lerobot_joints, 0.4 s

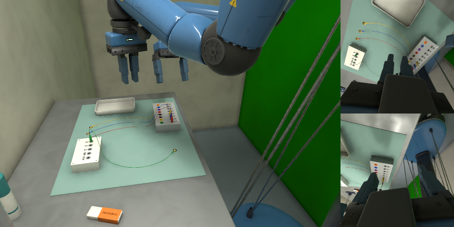R joints -13 20 76 22 -110 41, 471 -47 91, -33 28 -90, -42 -90 -13, 90. L joints -12 12 100 0 -113 -14, 494 131 146, 0 0 -100, -43 -90 -1, 18. Torso joints 746. Base. Camera 54 569 374, 50 -72 -49, -82 -57 -1
{"right_j1.pos": -12.7, "right_j2.pos": 19.7, "right_j3.pos": 75.8, "right_j4.pos": 21.9, "right_j5.pos": -110.3, "right_j6.pos": 41.1, "right_grip.pos": 96, "left_j1.pos": -11.7, "left_j2.pos": 12.5, "left_j3.pos": 100.1, "left_j4.pos": -0.3, "left_j5.pos": -112.5, "left_j6.pos": -14.1, "left_grip.pos": 19, "t1.pos": 745.6, "forward.pos": 0.0, "left.pos": 0.0, "turn_left.pos": 0.0}

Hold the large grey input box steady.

{"right_j1.pos": -11.8, "right_j2.pos": 25.9, "right_j3.pos": 60.9, "right_j4.pos": 31.9, "right_j5.pos": -107.3, "right_j6.pos": 52.1, "right_grip.pos": 96, "left_j1.pos": -18.9, "left_j2.pos": 6.2, "left_j3.pos": 105.0, "left_j4.pos": 0.1, "left_j5.pos": -110.9, "left_j6.pos": -19.5, "left_grip.pos": 19, "t1.pos": 745.7, "forward.pos": 0.1, "left.pos": -0.1, "turn_left.pos": 0.0}
